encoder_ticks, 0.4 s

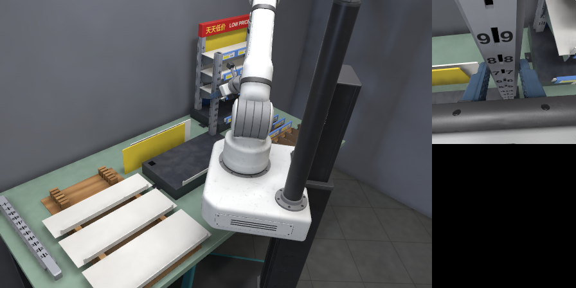R joints 88 37 129 -62 -43 -163, 208 -506 261, 62 -48 -63, -61 -79 0, 38. Torso joints 569. Base. Camera 103 861 937, 5 -82 -57, -99 -12 8
3054,2469,3510,1341,1558,189,38,569,0,0,2048

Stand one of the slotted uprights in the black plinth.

3054,2487,3508,1355,1553,171,0,569,0,0,2048
